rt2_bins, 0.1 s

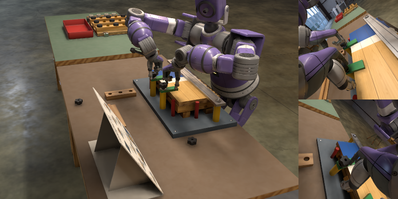R 354 -126 165, 0 0 -100, -86 -50 0, 37, tips 15 14 124, 14 87 125, 6 44 74, -10 40 66. L 347 21 165, 0 0 -100, 0 100 0, 37, tips 15 -14 124, 16 -88 125, 6 -43 74, -10 -40 66. Base. Camera 1250 1177 847, -49 -74 -46, -83 55 0

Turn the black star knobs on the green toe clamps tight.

0 134 124 128 128 128 128 169 128 128 128 129 127 128 128 128 128 128 128 128 135 131 128 128 128 128 172 128 128 128 128 130 128 128 128 128 128 128 128 128 128 128
